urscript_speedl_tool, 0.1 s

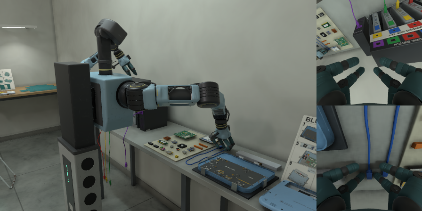R 353 552 1239, 20 97 14, -57 0 82, 36, tips 19 -26 111, 19 26 111, -19 18 131, -19 -18 131. L -171 188 1622, 50 85 17, -32 0 95, 37, tips 19 26 111, 19 -26 111, -19 -19 131, -19 18 131. Base. Camera 1324, 0 24 97, 100 1 0

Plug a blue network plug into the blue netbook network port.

speedl(in_tool([0.000, 0.000, 0.000, 0.00, 0.00, 0.00]), a=5) # right
rq_move(172) # right
set_thumb([0.000, 0.000, 0.000]) # right
set_index([0.000, 0.000, 0.000]) # right
set_middle([0.000, -0.073, 0.007]) # right
set_ring([0.000, 0.074, 0.006]) # right
speedl(in_tool([0.000, 0.000, 0.000, 0.00, 0.00, 0.00]), a=5) # left
rq_move(172) # left
set_thumb([0.000, 0.000, 0.000]) # left
set_index([0.000, 0.000, 0.000]) # left
set_middle([0.000, 0.000, 0.000]) # left
set_ring([0.000, 0.000, 0.000]) # left
set_base([0.000, 0.000, 0.00])
